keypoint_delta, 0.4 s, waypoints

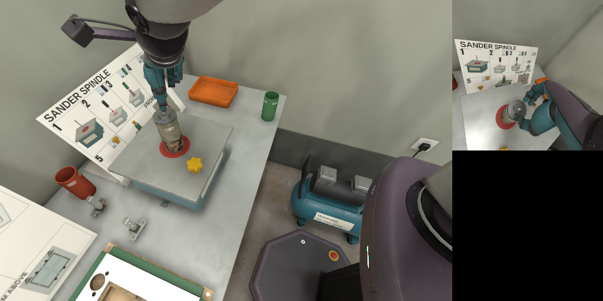R -147 291 364, -10 99 -8, -33 5 94, 33, tips 15 23 124, 23 71 125, 6 71 125, -10 40 66, -21 39 59. Base. Camera 617, -1 80 60, 100 1 0

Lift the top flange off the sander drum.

R481521498507505521536501518t500500500i500500500m500499499r500501499l500500500 B500500501
